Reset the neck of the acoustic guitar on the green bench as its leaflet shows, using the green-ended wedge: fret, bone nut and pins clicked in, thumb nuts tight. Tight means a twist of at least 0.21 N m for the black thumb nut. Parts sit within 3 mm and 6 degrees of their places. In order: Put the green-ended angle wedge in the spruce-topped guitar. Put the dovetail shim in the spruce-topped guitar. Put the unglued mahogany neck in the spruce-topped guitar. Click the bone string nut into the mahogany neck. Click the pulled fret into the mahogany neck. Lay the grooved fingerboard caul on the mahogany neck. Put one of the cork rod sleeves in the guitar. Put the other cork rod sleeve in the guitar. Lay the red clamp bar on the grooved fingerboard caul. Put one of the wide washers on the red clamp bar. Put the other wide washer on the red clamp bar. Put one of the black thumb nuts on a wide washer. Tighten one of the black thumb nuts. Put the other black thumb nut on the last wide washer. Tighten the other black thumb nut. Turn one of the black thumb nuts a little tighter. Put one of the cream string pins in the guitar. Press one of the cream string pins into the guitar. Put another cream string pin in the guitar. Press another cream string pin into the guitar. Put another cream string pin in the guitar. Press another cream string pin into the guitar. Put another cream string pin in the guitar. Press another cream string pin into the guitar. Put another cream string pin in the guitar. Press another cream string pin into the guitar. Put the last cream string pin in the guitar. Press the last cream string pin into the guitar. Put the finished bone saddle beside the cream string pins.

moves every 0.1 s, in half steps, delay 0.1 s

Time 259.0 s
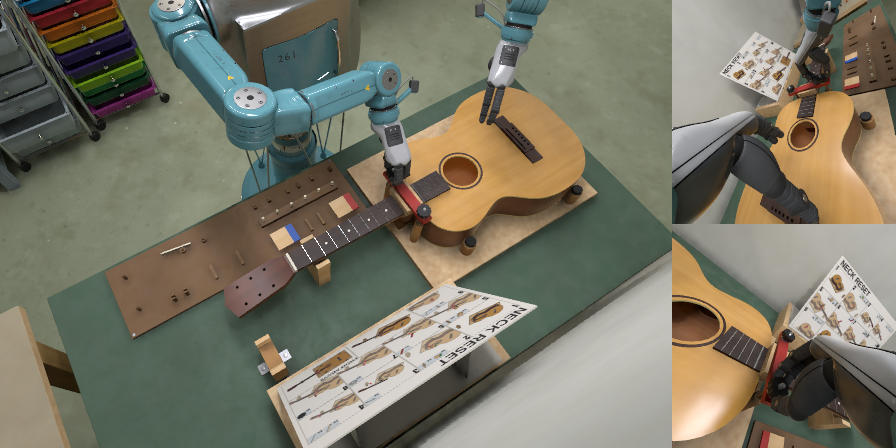C564 R532732398500600500519500402020t507528623i524562625m506564625e464673390 L586715436500600500523500597096t515512623i521394624m504394625e594679529

R500500502500564500500t522527491
R498500500500542502500
Rt514526491m500484493
Rt504523492i497487496m500480492
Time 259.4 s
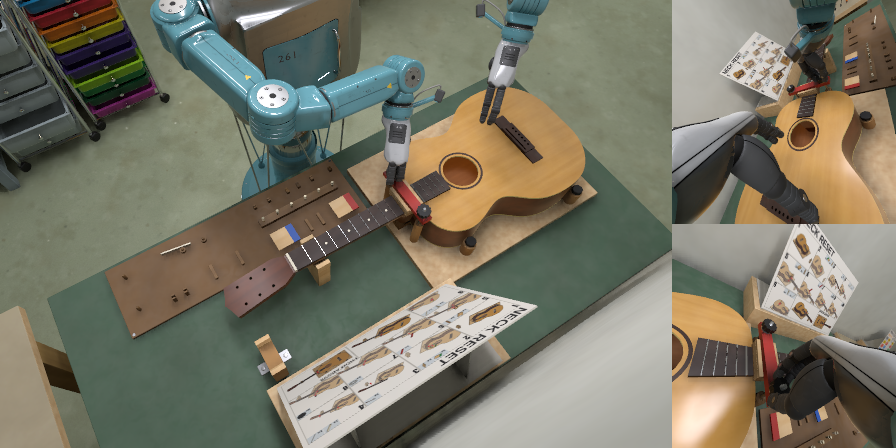C564 R533732398500600500483500401015t524532623i524560624m505566626e470677395 L586715436500600500523500597096t515512623i521394624m504394625e594680529

Rt492520493i498490497m500483494
Ri499491497
Rt490513495i499491497m500484494
hold
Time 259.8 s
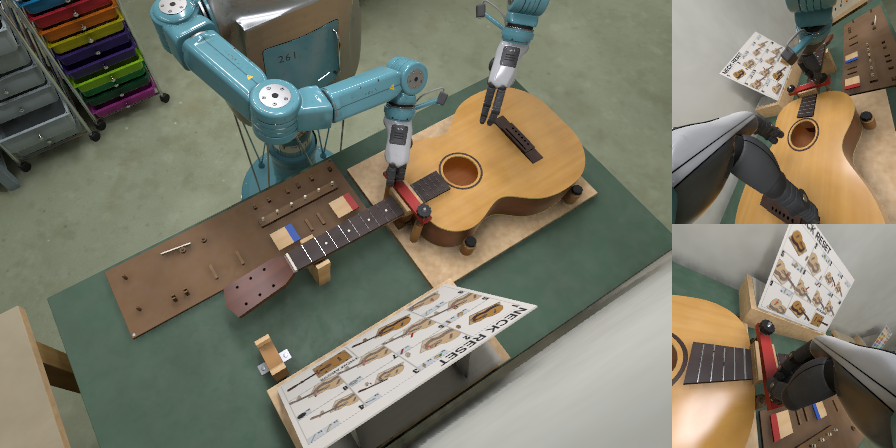C564 R533732398500600499481499402002t528542620i524556624m505563626e470677395 L586715436500600500523500597096t515512623i521394624m504394625e594680529

R496500504t490514494i498490496m500482493
R502498500t490515494i497490496
R508496497500500500500
R510492495t494515494
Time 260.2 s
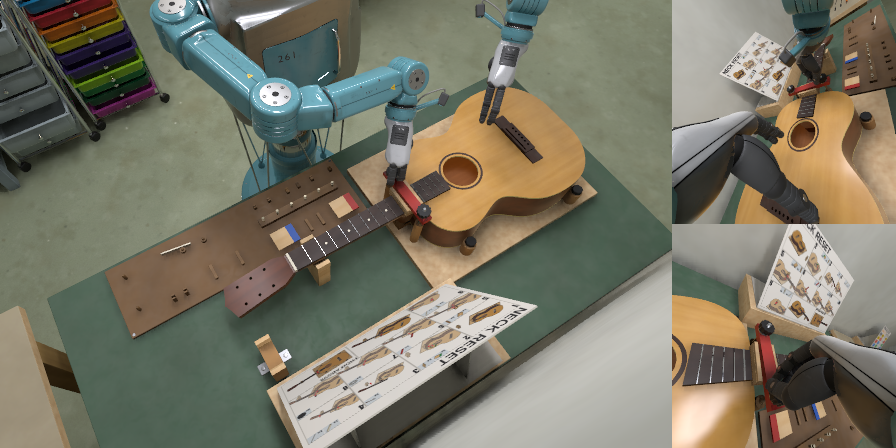C564 R533732397500600499481499402001t526541621i523553623m505562626e471677396 L586715436500600500523500597096t515512623i521394624m504394625e594680529

R510482497500498498500t495510497i499497499m500487495
R504476500502494498500t493497501i501504501m500497498
R502478506502488500500t492487504i501508502m501505500
R500490506500482500500t492488503i501506501
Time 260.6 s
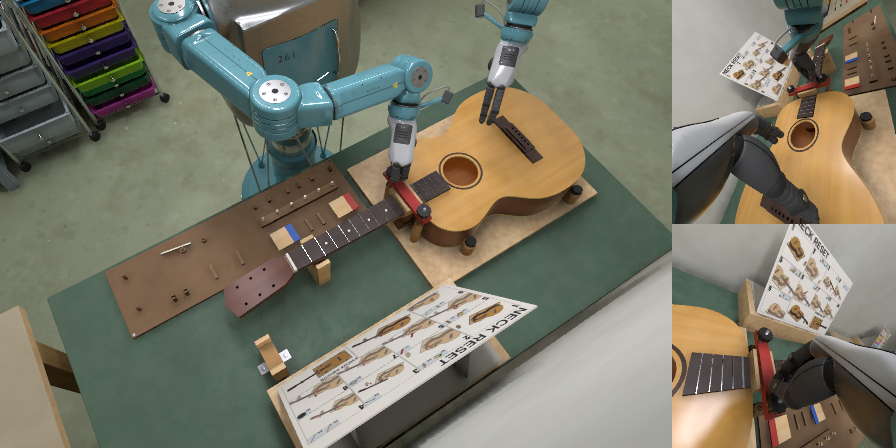C564 R535728396500600499484500401000t519541622i523557624m506556624e471675396 L586715436500600500523500597096t515512623i521394624m504394625e594680529

R498498502500478500500t496488502i501508501m501509501
R498500500500478500500t498495501i501503501m500503501
R498498502500478500500t499494500i500505500m500505500
R498498504500478500500t500497500i500502500m500502500
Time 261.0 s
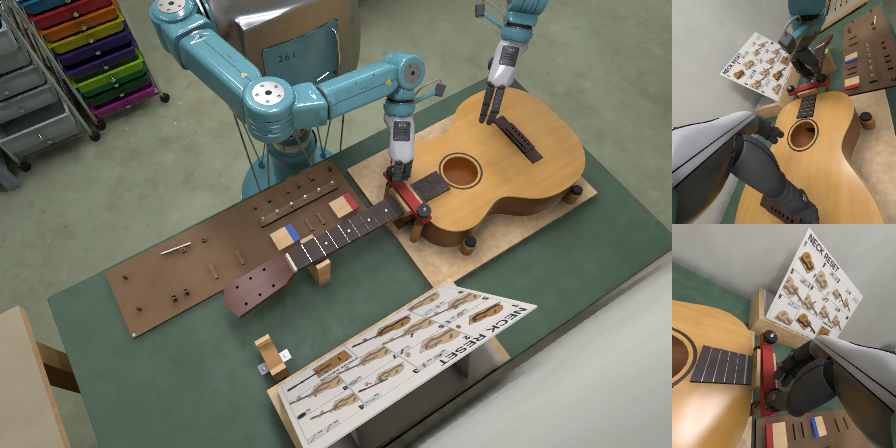C564 R534728397500600499500499400019t515530624i524564626m507564625e468674393 L586715436500600500523500597096t515512623i521394624m504394625e594680529

R496498502502480500500t500495500i500504500m500505500
R496498502502480500500t500498500i500502500m500502500e483490487
R496498502500478500500t500496500i500504500m500504500
R496500504500478500500t500498500
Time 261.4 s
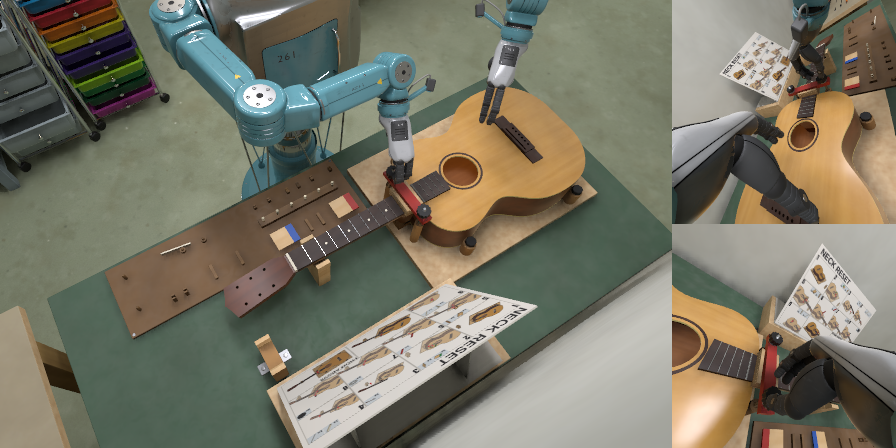C564 R533727397500600500515500401026t515526624i524567625m507568625e464672390 L586715436500600500523500597096t515512623i521394624m504394625e594679529

R496500502500480500500t500496500i500505500m500504500
R498500502500480500500i500503500
R498498502500480500500t500496500i500504500m500504500
R498498502500478500500i500502500
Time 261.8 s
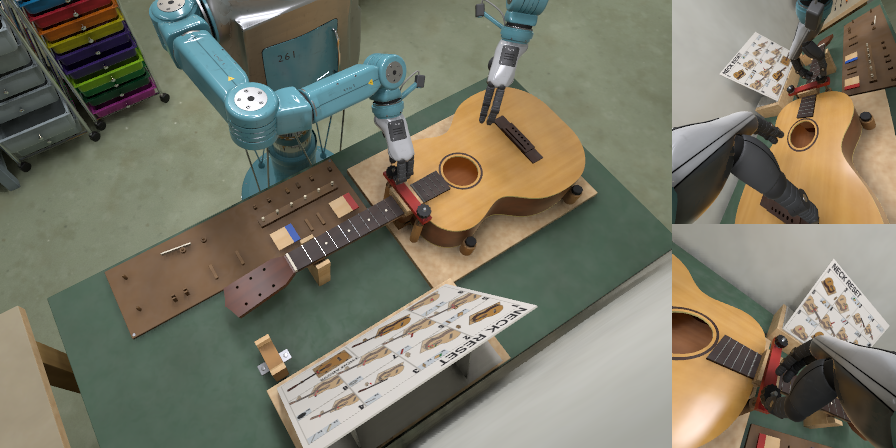C564 R533727398500600500528500404033t515523624i524571625m507571625e461672388 L586715436500600500523500597096t515512623i521394624m504394625e594679529

R496498502500480500500t500496500i500504500m500504500
R496500502500480500500i500502500m500502500
R498500502502480500500t500496500i500504500m500504500
R496498502502478500500
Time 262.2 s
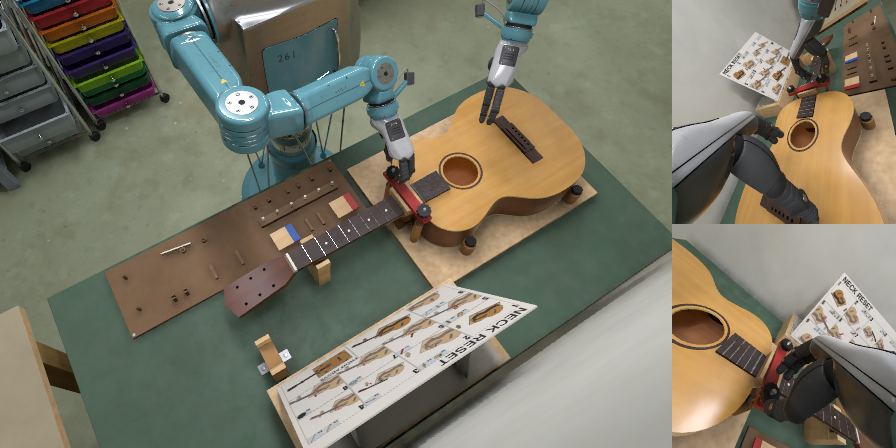C564 R532727398500600500544500410042t515519624i524575625m507575625e457672385 L586715436500600500523500597096t515512623i521394624m504394625e594679529

R496498502500478500500m500502500
R498500502500480500500e483490491
R500500500500480500500
R500500500500480500500
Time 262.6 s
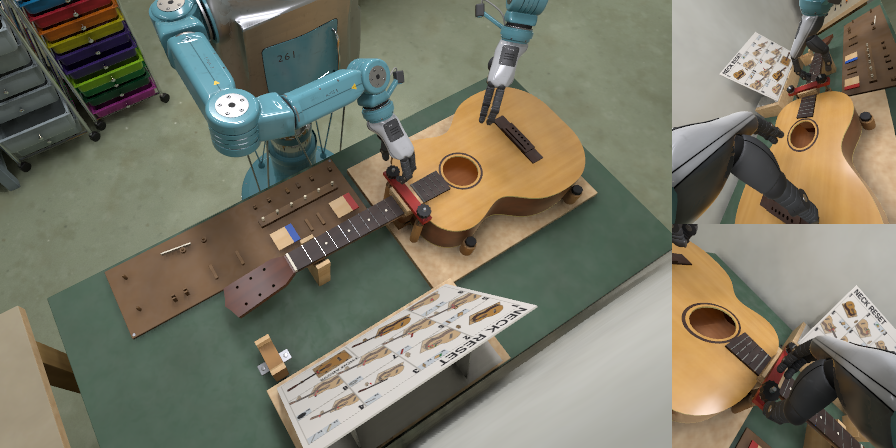C564 R532727399500600500556500417045t515517624i524577625m507577625e454671384 L586715436500600500523500597096t515512623i521394624m504394625e594679529

R500500500500480500500
R500500500500478500500
R500500500500478500500
R500500500500480500500
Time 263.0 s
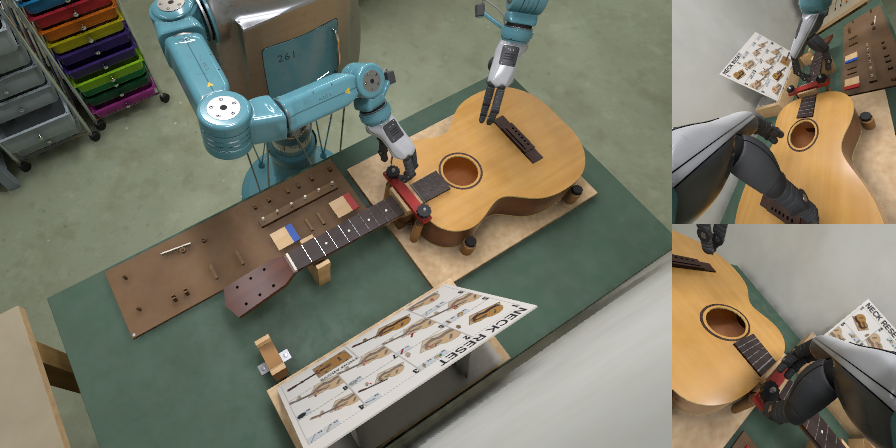C564 R532727399500600499570500429045t515517624i524577625m507577625e450671382 L586715436500600500523500597096t515512623i521394624m504394625e594679529

R500500500500480500500
R500500500502480500500
R500502500502480500500
R500502500500478500500
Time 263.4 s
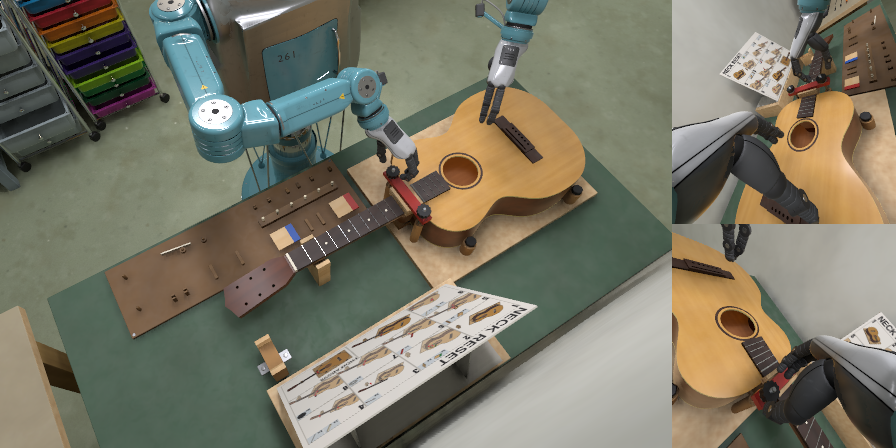C564 R532727399500600500580500440045t515517624i524577625m507577625e446672380 L586715436500600500523500597096t515512623i521394624m504394625e594679529

R500500500500478500500
R500500500500480500500
R500500500500480500500
R500500500500480500500
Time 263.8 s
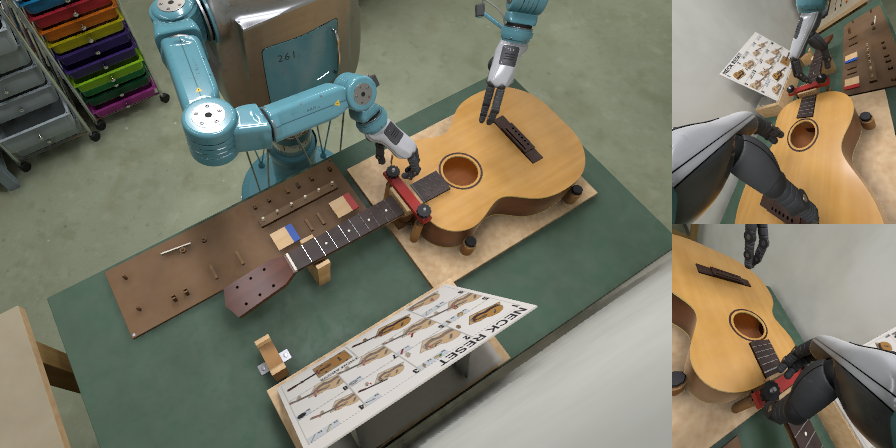C564 R532727399500600500588500453045t515517624i524577625m507577625e443672379 L586715436500600500523500597096t515512623i521394624m504394625e594679529

R500500500500480500500
R500500500500480500500e486496495
R500500500500478500500
R500500498500478500500
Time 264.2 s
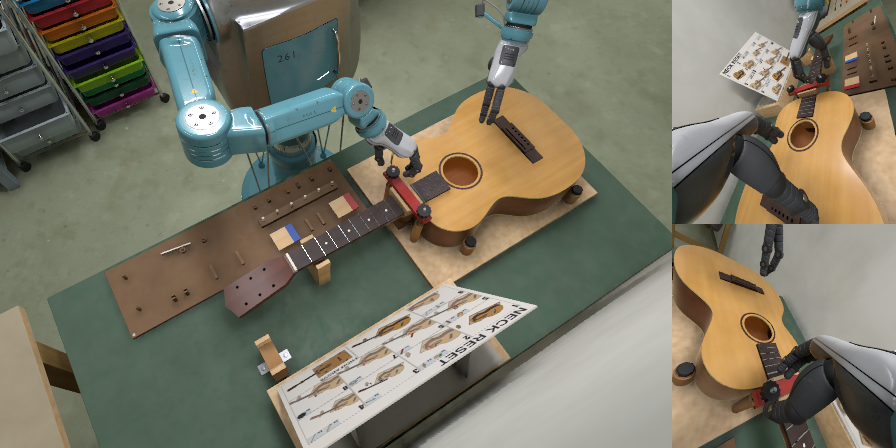C564 R532727399500600499595500467045t515517624i524577625m507577625e441672378 L586715436500600500523500597096t515512623i521394624m504394625e594680529

R500500498500480500500
R500500500502480500500
R500500500502480500500
R500502500500480500500
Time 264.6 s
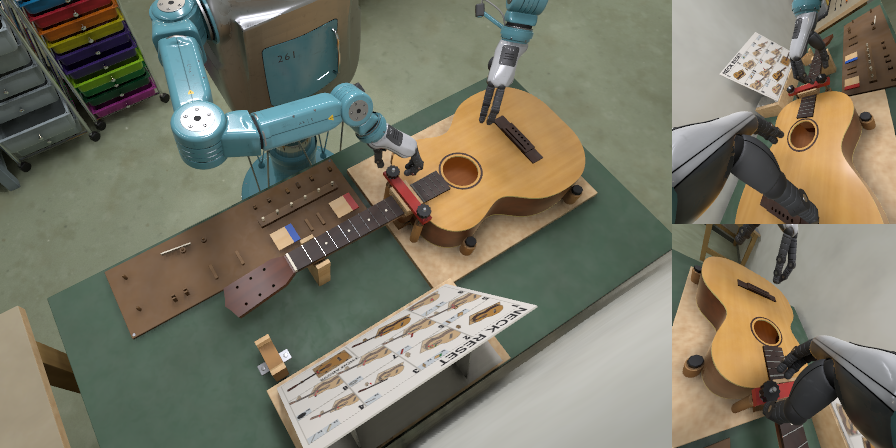C564 R532727399500600500598500480045t515517624i524577625m507577625e440672378 L586715436500600500523500597096t515512623i521394624m504394625e594680529

R500502500500478500500
R500500500500478500500
R500500500500480498500
R500500500500482500500
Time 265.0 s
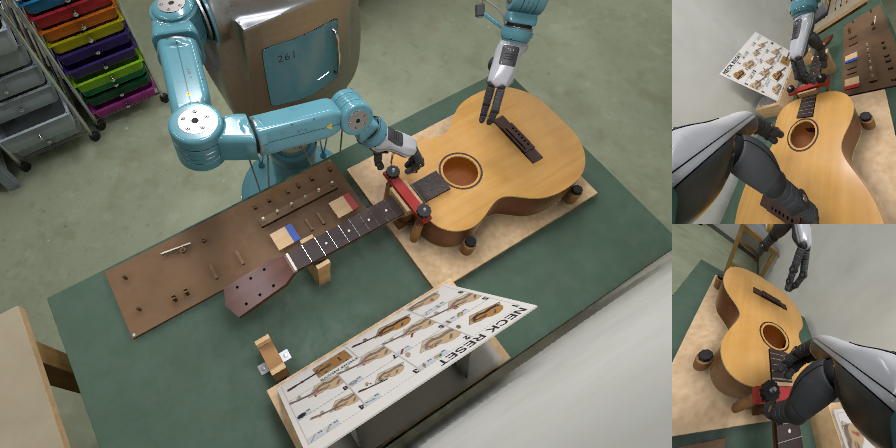C564 R532727398500600500600500498045t515517624i524577625m507577625e438673377 L586715436500600500523500597096t515512623i521394624m504394625e594680529

hold
R500500500500496500500
R500500500
hold
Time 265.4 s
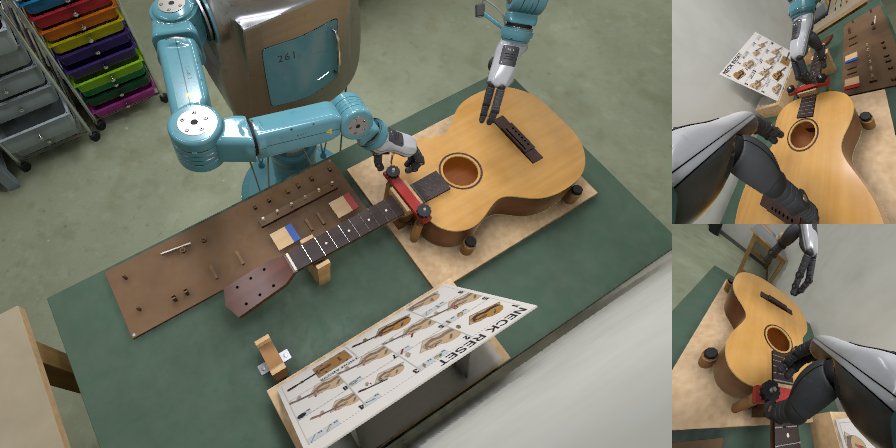C564 R532727399500600500600500503045t515517624i524577625m507577625e438674377 L586715436500600500523500597096t515512623i521394624m504394625e594680529

hold
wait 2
R500510500t501501500e500498500
R500520500t501507500i500497500m500497500
R500524500t500502500i500498500m500498500
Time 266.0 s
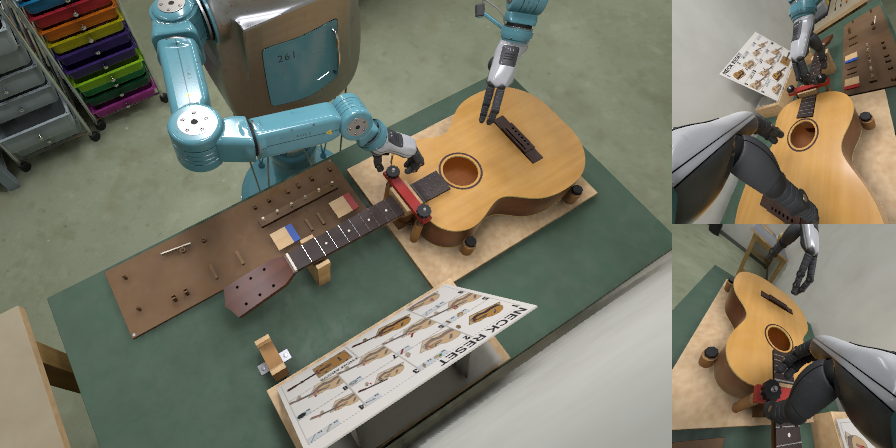C564 R532729399500600500600500503044t515518624i524577625m507577625e438674377 L586715436500600500523500597096t515512623i521394624m504394625e594680529

R500524500t500504500i500495500m500495500
R500514500t500503500i500495500m500495500
R500506500t500500501i500498500m500498500
Rt501510498i499495499m499496499
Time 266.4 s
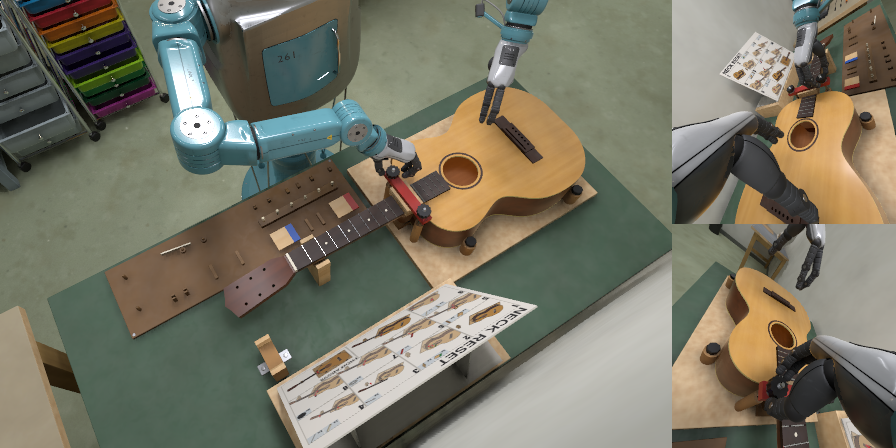C564 R532732398500600500600500503034t515522624i524572625m507572625e438676377 L586715436500600500523500597096t515512623i521394624m504394625e594680529

Rt500501500i500498500m500498500
Rt500504500i500495500m500496500
Rt499497501m500496501
Ri500496500m500496500
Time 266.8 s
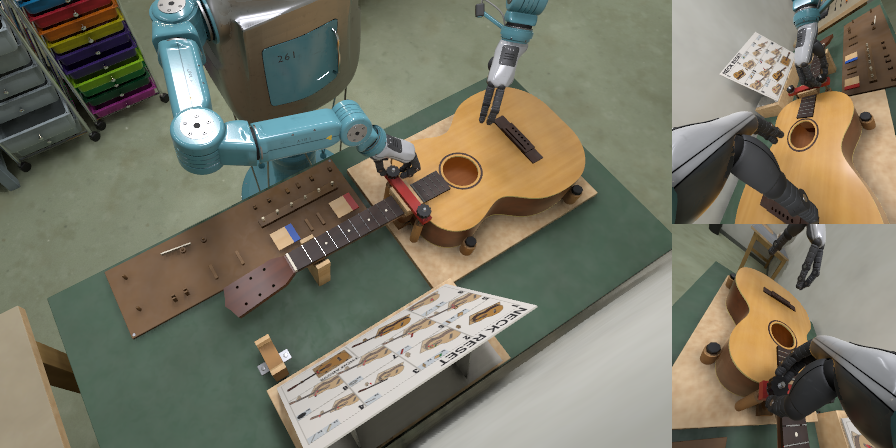C564 R532732398500600500600500503028t515525624i524568625m506568625e438676377 L586715436500600500523500597096t515512623i521394624m504394625e594680529

Ri500495500m500495500
Rm500495500
Ri500501500m500495500
Rt501508499i500497499m500498499
Rt502519495i499492497m500494496
Rt502528491i498487496m499489494
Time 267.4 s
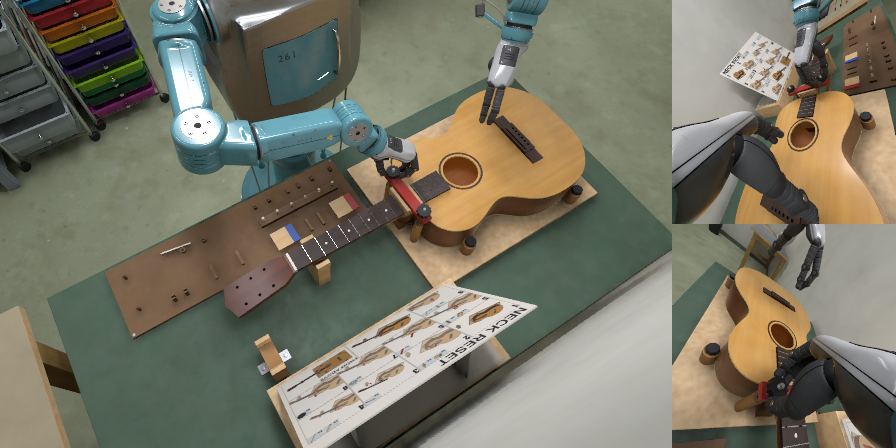C564 R532732398500600500600500503024t515525625i524565625m506564626e438676377 L586715436500600500523500597096t515512623i521394624m504394625e594680529

Rt501519494i498490497m499491496
Rt501517495m499492497
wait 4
R500498500500520500500
R500498500500536500500
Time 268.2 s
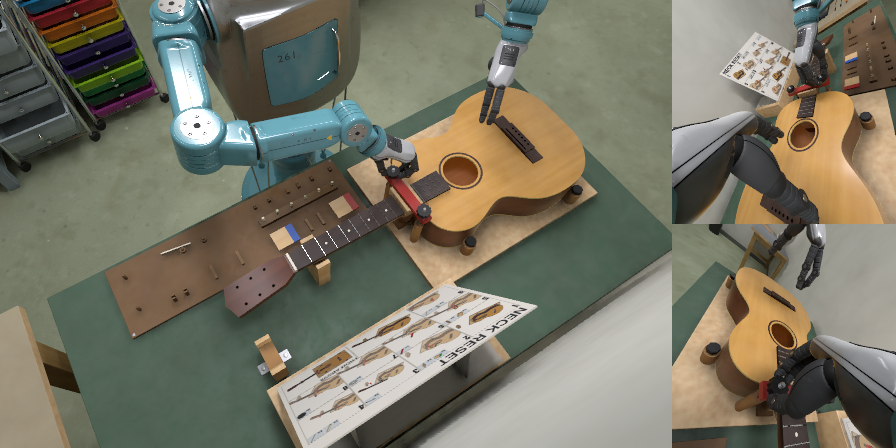C564 R532733398500600500600500501022t515527624i523565625m506564624e438676377 L586715436500600500523500597096t515512623i521394624m504394625e594680529

R500498500500528500500
Rt505518495i499490497
Rt506521494i499489497m500490496
Rt507523492i498488496m500489495
